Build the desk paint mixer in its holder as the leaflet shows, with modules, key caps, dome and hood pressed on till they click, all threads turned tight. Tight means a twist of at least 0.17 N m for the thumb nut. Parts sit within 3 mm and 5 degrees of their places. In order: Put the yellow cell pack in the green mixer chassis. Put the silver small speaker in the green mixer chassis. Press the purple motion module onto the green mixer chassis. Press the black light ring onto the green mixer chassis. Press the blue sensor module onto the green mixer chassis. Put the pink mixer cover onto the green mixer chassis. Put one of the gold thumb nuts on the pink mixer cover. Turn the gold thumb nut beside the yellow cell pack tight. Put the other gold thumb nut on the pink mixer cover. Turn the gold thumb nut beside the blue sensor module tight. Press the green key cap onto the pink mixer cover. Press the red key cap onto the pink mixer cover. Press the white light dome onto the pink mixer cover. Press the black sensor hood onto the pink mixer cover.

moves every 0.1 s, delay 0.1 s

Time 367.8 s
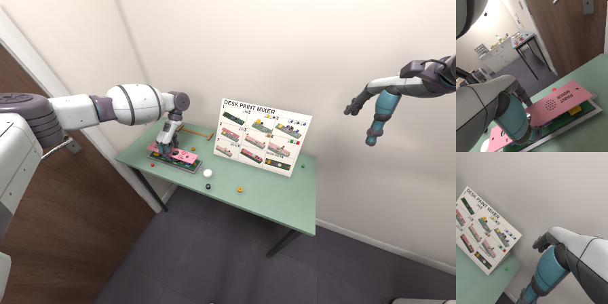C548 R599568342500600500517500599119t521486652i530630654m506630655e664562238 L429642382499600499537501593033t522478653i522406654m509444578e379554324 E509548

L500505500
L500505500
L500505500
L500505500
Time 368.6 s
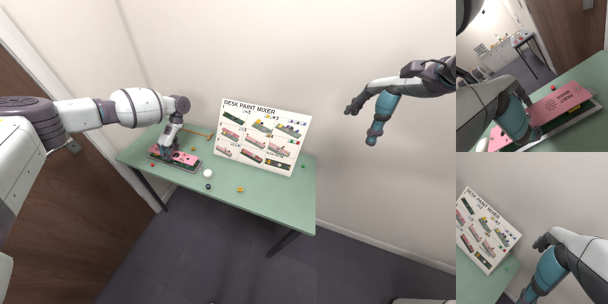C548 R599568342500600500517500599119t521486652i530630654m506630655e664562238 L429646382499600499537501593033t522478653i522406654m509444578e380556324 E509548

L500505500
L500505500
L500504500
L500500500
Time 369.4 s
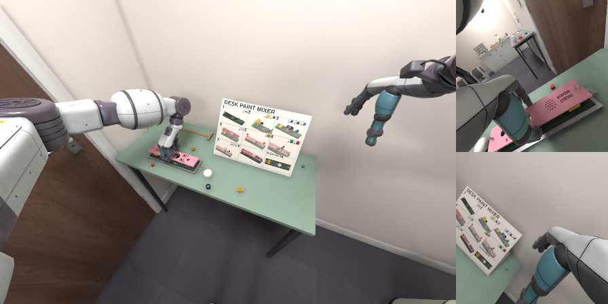C548 R599568342500600500517500599119t521486652i530630654m506630655e664562238 L429648382500600499537501593033t522478653i522406654m509444578e380557325 E509548

hold
Lt502477496i502522496
L500501500t501489499i501511499
L500502500t500501500i501500500
L500501500i501500500
Li500499500
L500500500t500501500
L500499500t500501500i500499500
Lt500506500i500495500m500500502
Lt500509500i500491500m500501507
Lt500506500i500493500m500502509
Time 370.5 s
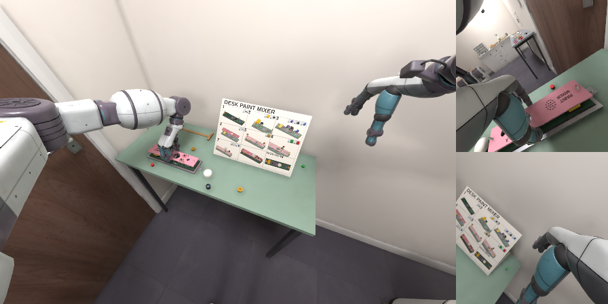C548 R599568342500600500517500599119t521486652i530630654m506630655e664562238 L429648382499600499537501593038t521482653i522403655m509444579e380557324 E509548

Li500497500m500502509
Lm500500507
L500495500m500500505
L500487500
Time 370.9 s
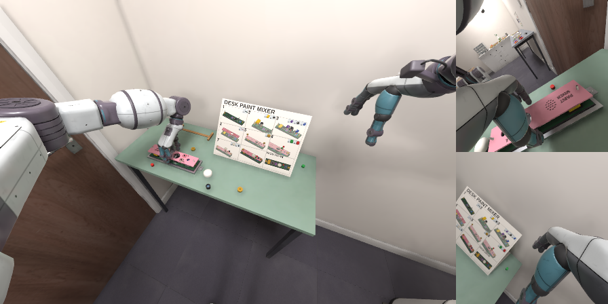C548 R599568342500600500517500599119t521486652i530630654m506630655e664562238 L429648382499600499537501593046t522488653i522396655m509446589e380557324 E509548

L502477502501493500500t500496500i500503500m499500502
L505473503500481500500t500492500i499507500
L507475505500470500500t500489500i500510500m500500501e497494499
L508483506500465500500t500489500i500511500e496497498
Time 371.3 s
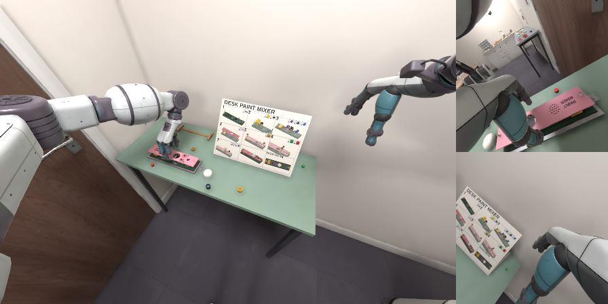C548 R599568342500600500517500599119t521486652i530630654m506630655e664562238 L430640383499600500527500596042t522485653i522399655m508446593e379554324 E509548

L508489507500464500500t500490500i501511500e494500496
L508494507500463499500t500500499i500502500e491503493
L508496507500463499500t500493499i501509499m500500498e488503490
L508497507500463499500t500501500i500502500m499500500e486502488
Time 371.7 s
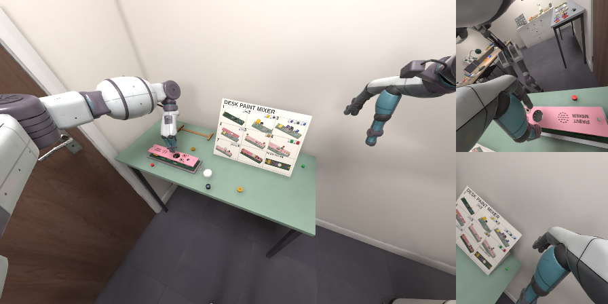C548 R599568342500600500517500599119t521486652i530630654m506630655e664562237 L433634385498600500479500598025t522474653i522411655m509446593e376554322 E509548

L508498506500463499500t500497500i500503500e483503486
L508498507501463498500i500501500m500500501e480501484
L508499506501463498500t500490498i501510498m500500498e478501482
L508500506501463498500t500500501i500501500m500499500e477500480
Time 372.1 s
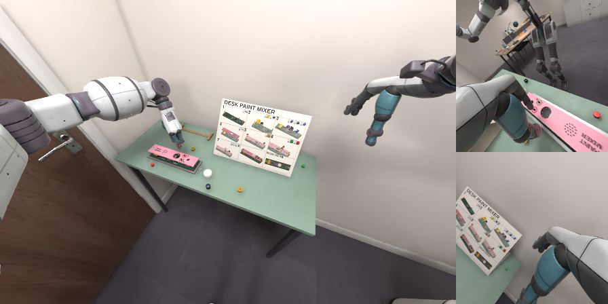C548 R599568342500600500517500599119t521486652i530630654m506630655e664562238 L437633388498600499434499575022t522472653i522414655m508446593e371555318 E509548

L508500507501463499500t500499500i500500501m500500501e477500479
L508500507501463499500t500503501i499495501e477498478
L508500507502463498500m500500501e477497478
L508500507502463498500e478495478
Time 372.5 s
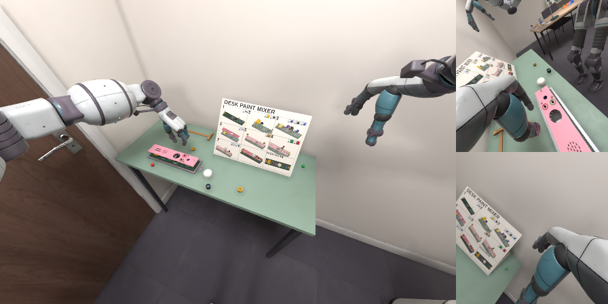C548 R600568342500600500517500599119t521486652i530630654m506630655e664562238 L440633390498600498408499539018t521470653i523416655m508446593e363554311 E509548

L508501506502463498500e480495479
L509501506502463499500e483493482
L508503506501464499500e486492485
L509504506501466499500e490491489
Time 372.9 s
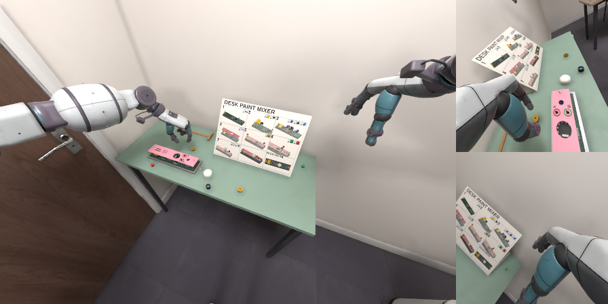C548 R599568342500600500517500599119t521486652i530630654m506630655e664562238 L443633393499600499401499489020t521470653i522415655m508446593e356552304 E509548

L508504506502468499500e493491493
L508504505502470499500e495491495
L507507503501471499500e497497497
L507508504501472499500e499509497
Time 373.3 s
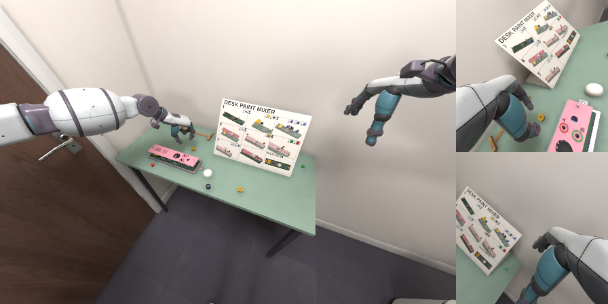C548 R599568342500600500517500599119t521486652i530630654m506630655e664562238 L447635395499600498419499441020t521470653i522415655m508446593e353548301 E509548

L508512505501471500500e501523498
L507517505502471500500e504532499
L506523505502475500500e506533500
L505525504502482500500e507524502
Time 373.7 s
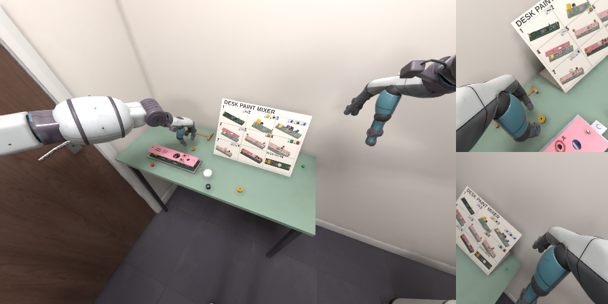C548 R599568342500600500517500599119t521486652i530630654m506630655e664562238 L450639397500600498449499414020t521470653i522415655m508446593e354555301 E509548

L503523501501490501500
L501517500
hold
hold
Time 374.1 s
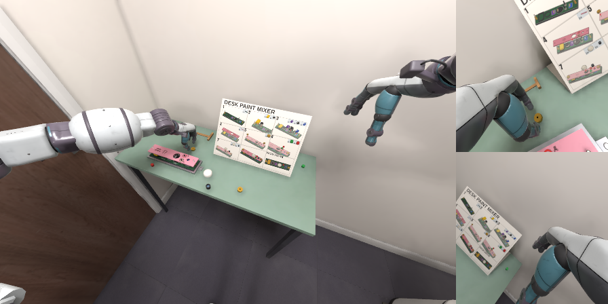C548 R599568342500600500517500599119t521486652i530630654m506630655e664562238 L451648398500600499464499407020t521470653i522415655m508446593e356562302 E509548

hold
hold
hold
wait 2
L501505503
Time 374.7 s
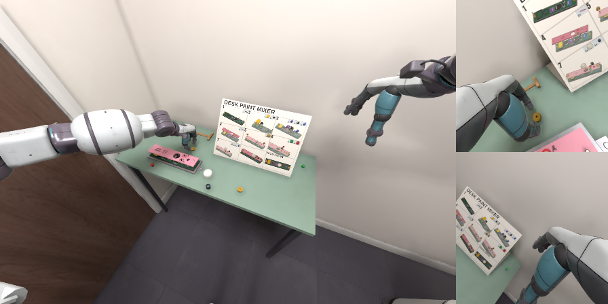C548 R599568342500600500517500599119t521486652i530630654m506630655e664562238 L451648398500600500464500407020t521470653i522415655m508446593e356562302 E509548

L501509506
L502514507
L501516505
L501515503
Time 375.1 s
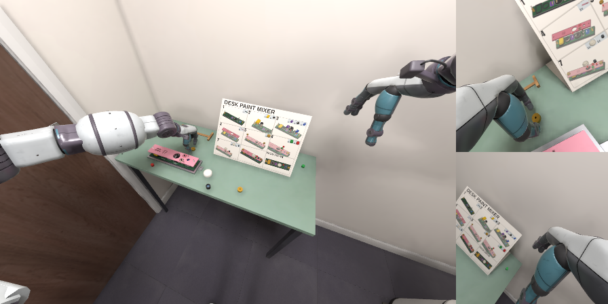C548 R599568342500600500517500599119t521486652i530630654m506630655e664562238 L451652400500600500464500407020t521470653i522415655m508446593e358564303 E509548

L500510501
L500504500
hold
L500501500
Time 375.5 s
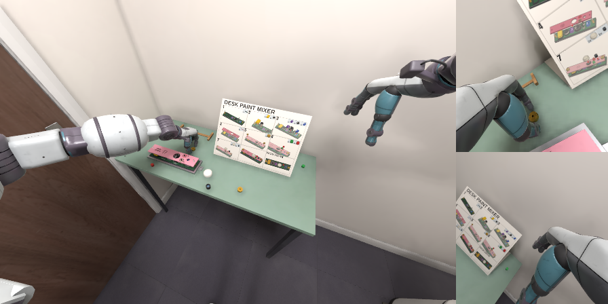C548 R599568342500600500517500599119t521486652i530630654m506630655e664562238 L451656401500600500464500407020t521470653i522415655m508446593e359566304 E509548

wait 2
L500500500t500499500
L500500501t500498500i500501500
Lt500494500i501504500
Lt500491500i501508500
Lt500489500i501510500
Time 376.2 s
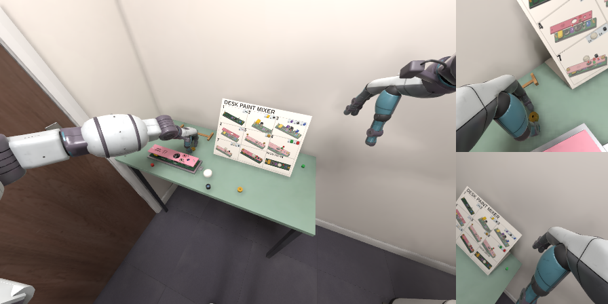C548 R599568342500600500517500599119t521486652i530630654m506630655e664562238 L452656401500600500464500407016t521467653i523417655m508446593e359566304 E509548

Lt500497499i500502499
Lt501492498i501507498m500500497
Lt501488496i502512496m500501496
Lt501487497
